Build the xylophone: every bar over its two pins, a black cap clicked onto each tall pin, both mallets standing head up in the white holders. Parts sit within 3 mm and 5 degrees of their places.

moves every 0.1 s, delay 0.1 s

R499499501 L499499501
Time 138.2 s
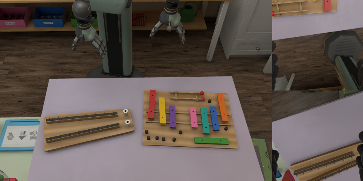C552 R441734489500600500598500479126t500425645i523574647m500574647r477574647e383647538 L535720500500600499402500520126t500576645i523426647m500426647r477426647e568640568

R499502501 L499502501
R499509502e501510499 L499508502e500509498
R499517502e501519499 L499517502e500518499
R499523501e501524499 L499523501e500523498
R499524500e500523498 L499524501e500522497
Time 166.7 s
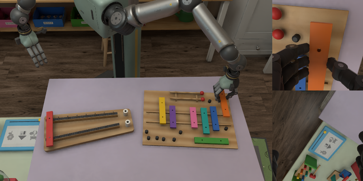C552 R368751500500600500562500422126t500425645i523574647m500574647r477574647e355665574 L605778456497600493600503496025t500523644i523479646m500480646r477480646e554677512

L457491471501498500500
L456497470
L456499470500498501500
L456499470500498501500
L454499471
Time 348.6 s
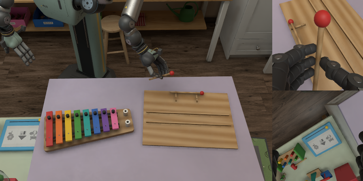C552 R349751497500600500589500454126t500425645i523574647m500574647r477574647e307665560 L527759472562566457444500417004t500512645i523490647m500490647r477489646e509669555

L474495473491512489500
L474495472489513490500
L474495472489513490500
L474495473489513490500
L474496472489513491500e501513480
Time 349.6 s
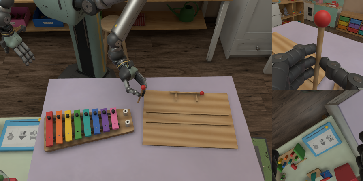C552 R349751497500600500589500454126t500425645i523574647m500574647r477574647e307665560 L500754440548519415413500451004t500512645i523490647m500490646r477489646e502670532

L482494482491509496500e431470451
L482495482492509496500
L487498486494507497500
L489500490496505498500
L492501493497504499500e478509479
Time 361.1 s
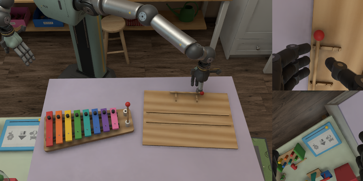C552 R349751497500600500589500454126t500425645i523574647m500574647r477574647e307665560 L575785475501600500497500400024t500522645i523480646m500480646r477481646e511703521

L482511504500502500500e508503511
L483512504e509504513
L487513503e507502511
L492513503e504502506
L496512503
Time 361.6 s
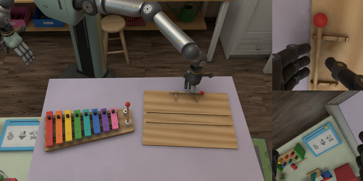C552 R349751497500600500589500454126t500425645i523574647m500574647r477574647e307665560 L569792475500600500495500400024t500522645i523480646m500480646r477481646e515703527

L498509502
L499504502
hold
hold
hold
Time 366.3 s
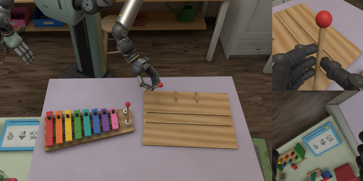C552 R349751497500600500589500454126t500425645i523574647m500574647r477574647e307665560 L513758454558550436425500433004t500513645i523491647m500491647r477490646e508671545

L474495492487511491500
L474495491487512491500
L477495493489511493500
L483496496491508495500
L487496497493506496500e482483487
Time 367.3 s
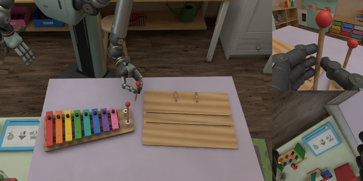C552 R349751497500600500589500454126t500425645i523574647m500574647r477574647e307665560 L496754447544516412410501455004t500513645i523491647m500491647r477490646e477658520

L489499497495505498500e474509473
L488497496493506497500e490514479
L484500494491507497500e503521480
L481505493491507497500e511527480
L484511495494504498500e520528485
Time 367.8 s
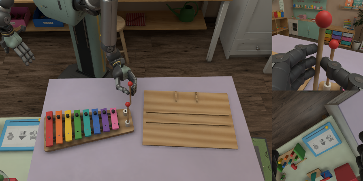C552 R349751497500600500589500454126t500425645i523574647m500574647r477574647e307665560 L487755443533501406405500467004t500513645i523491647m500491647r477490646e471666507

L490514498e522524492
L496509500e513516495
hold
hold
hold
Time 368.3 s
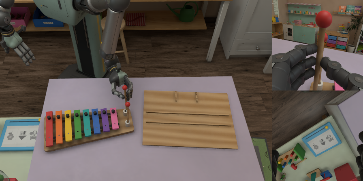C552 R349751497500600500589500454126t500425645i523574647m500574647r477574647e307665560 L484759442532499405405500468004t500513645i523491647m500491647r477490646e478672505

L497501500
L495503498
L497502499
hold
hold
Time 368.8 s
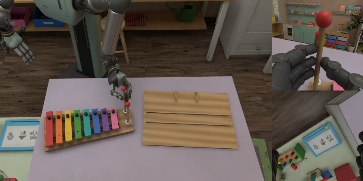C552 R349751497500600500589500454126t500425645i523574647m500574647r477574647e307665560 L483760441532499405405500468004t500513645i523491647m500491647r477490646e479674505

hold
L499499501
hold
L500500501
L501502501
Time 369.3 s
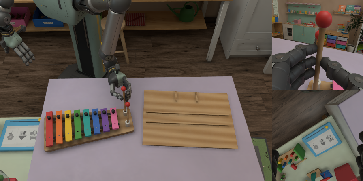C552 R349751497500600500589500454126t500425645i523574647m500574647r477574647e307665560 L483760441532499405405500468004t500513645i523491647m500491647r477490646e479674505

L500503501t500491496m500508496
L500504501
L500504502
L500504502
L499505501
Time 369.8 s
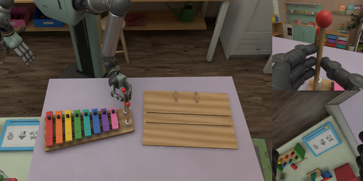C552 R349751497500600500589500454126t500425645i523574647m500574647r477574647e307665560 L483763441532499405405500468004t500513645i523492647m500491646r477490646e479677503

L499505501499500500500
L500504502
L501504502499501501500
L500504502
L500504502
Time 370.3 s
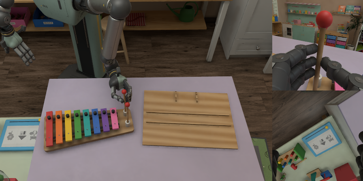C552 R349751497500600500589500454126t500425645i523574647m500574647r477574647e307665560 L483767442531498405405499469004t500513645i523492647m500491646r477490646e478680501

L500505502
L500505502499500501500
L500504502
L500504502
hold
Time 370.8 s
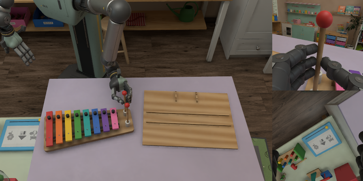C552 R349751497500600500589500454126t500425645i523574647m500574647r477574647e307665560 L484769442531498405405498469004t500513645i523492647m500491646r477490646e479683499

L500501501
hold
hold
L500499501
hold
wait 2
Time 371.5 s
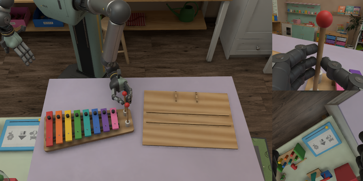C552 R349751497500600500589500454126t500425645i523574647m500574647r477574647e307665560 L484770442531498405405498469004t500513645i523492647m500491646r477490646e479684499

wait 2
L500498502t500494498i500503499m500504499r500503499
Lt500499500i500501500m500501500r500501500
Lt500501500i500499500m500499500r500499500
L499498501
Lt500501500i500499500m500499500r500499500
Li500499500m500499500r500498500
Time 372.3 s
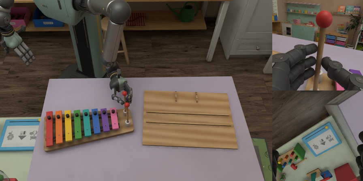C552 R349751497500600500589500454126t500425645i523574647m500574647r477574647e307665560 L484769442531498405405498469008t500515645i523490647m500490647r477489647e479683499

L499499503t500504500i500496500m500496500r500496500
L499499505t500509500i500490500m500491500r500492500
L497498509t500511500i500487500m500488500r500489500
L495496514t500512500i500486500m500487500r500488500
L493491519t500512500i500487500m500487500r500488500
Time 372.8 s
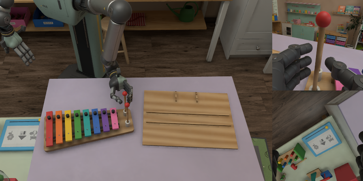C552 R349751497500600500589500454126t500425645i523574647m500574647r477574647e307665560 L483769445531498405405498469028t500525645i523478647m500479647r477479647e481683500

L493485522t500512500i500488500m500488500r500488500
L493476520499500500500t500513500i500488500m500488500r500488500
L495470516t500513500i500488500m500488500r500488500
L496473512t500511500i500489500m500489500r500489500
L497480508t500507499i500493499
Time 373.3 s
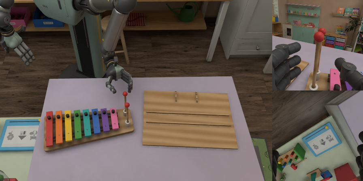C552 R349751497500600500589500454126t500425645i523574647m500574647r477574647e307665560 L480757455531498405405497469065t500542645i523460647m500460647r477460647e485674509

L499489504
hold
Li500499500
hold
hold
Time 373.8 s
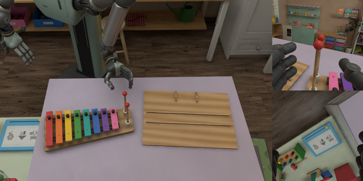C552 R349751497500600500589500454126t500425645i523574647m500574647r477574647e307665560 L480755455531497405405497469070t500545645i523457646m500457647r477458647e485671512

hold
hold
hold
hold
hold
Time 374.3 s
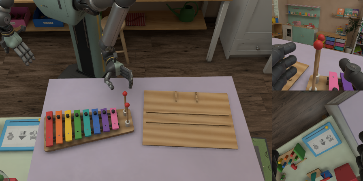C552 R349751497500600500589500454126t500425645i523574647m500574647r477574647e307665560 L480755455531497405405497469070t500545645i523457647m500457647r477458647e485672512

hold
hold
hold
hold
hold
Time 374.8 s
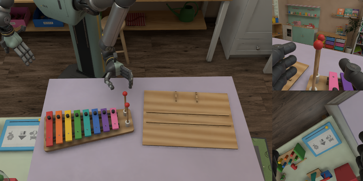C552 R349751497500600500589500454126t500425645i523574647m500574647r477574647e307665560 L480755455531497405405497469070t500545645i523457647m500457647r477458647e485672512

done
